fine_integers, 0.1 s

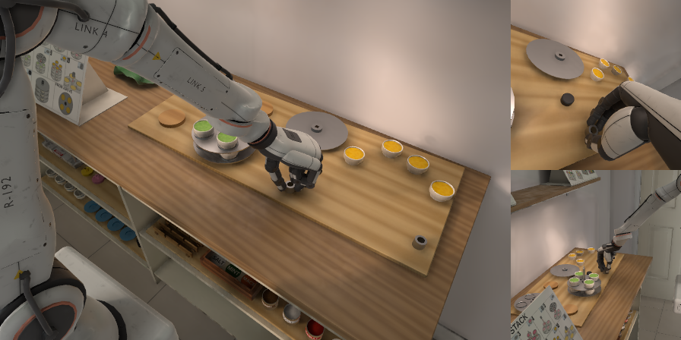R 594 -96 890, 1 -1 -100, 77 -64 1, 14, tips 22 48 176, 34 83 178, 9 83 178, -14 57 89, -30 57 80. Base. Camera 55 -348 1514, 60 39 -70, 55 -83 1
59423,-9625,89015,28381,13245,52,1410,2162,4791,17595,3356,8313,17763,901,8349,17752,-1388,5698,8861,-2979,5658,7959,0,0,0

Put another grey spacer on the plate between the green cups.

59484,-9243,91388,28350,13305,57,0,2262,5990,17293,3261,7710,17661,800,7649,17551,-1387,5797,8457,-2932,5754,7661,2,7,-2
